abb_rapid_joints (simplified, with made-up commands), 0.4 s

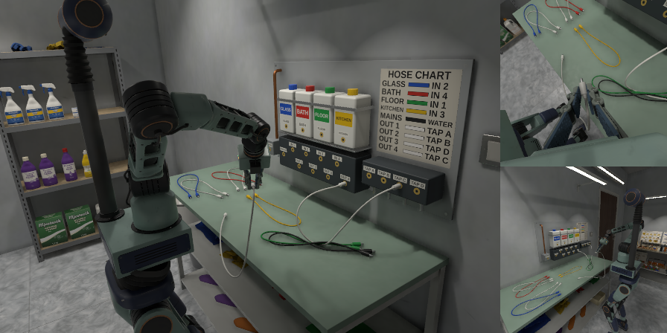R joints 105 52 99 135 -26 44 -55, 371 -10 267, 25 52 -82, 90 -44 -1, 14. Torso joints 399. Base. Camera -195 -960 700, 48 82 -32, 85 -52 -6
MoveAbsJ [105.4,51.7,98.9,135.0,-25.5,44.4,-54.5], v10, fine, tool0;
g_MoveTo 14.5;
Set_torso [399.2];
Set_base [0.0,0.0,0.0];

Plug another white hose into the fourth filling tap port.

MoveAbsJ [116.8,51.9,103.9,127.5,-23.1,53.1,-54.1], v300, fine, tool0;
g_MoveTo 0.1;
Set_base [-0.1,0.0,0.0];
